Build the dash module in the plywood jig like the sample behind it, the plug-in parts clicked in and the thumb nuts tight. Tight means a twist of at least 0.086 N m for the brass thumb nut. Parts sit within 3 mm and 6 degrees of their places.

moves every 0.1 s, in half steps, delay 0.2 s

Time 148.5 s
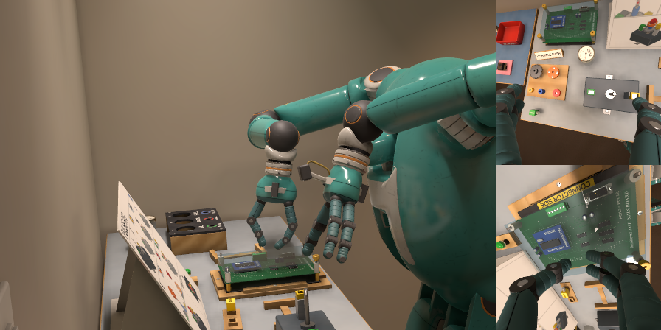C510 R500621689472594479596526486020t500481645i512518646m488518647e510571775 L527596576461588471479522595126t500584640i512417641m488417641e613524560

R396504538501496524500e510484542
R389504539508494515500e501474522
R388502537516494500500
R392502535520496485500
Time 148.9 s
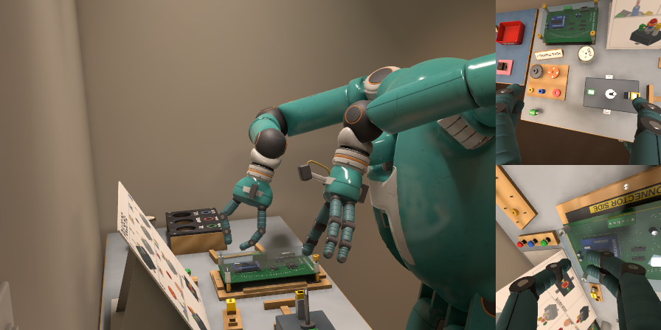C510 R478622697457587477590542490020t500481645i512518646m488518647e513568784 L527596576461588471479522595126t500584640i512417641m488417641e613524560

R399498530521496477500
R411500526520494471500
R424502524516496470500
R430506520514496472500
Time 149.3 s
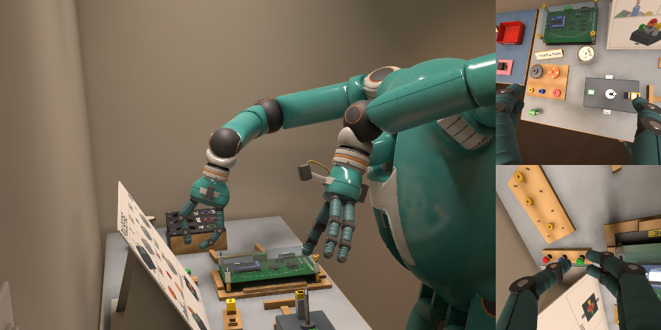C510 R459622703469594488595531498020t500481645i512518646m488518647e508562776 L527596576461587471479522595126t500584640i512417641m488417641e613524560

R439512520514496476500
R451524515509498481500
R462536513506498485500
R466540513506498487500
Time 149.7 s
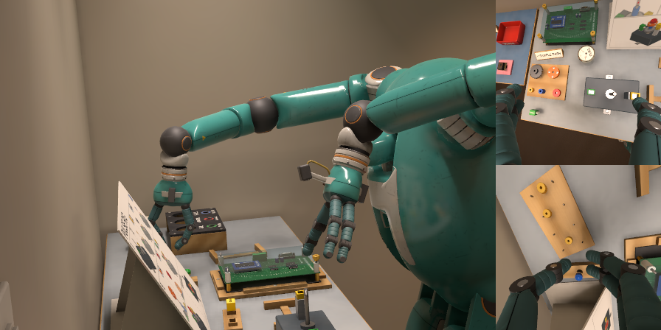C510 R445624708490599497599510503020t500481645i512518646m488518647e505562759 L527596576461587471479522595126t500584640i512417641m488417641e613524560

R476536511505498493500
R489532507
R495522503502500500500
hold
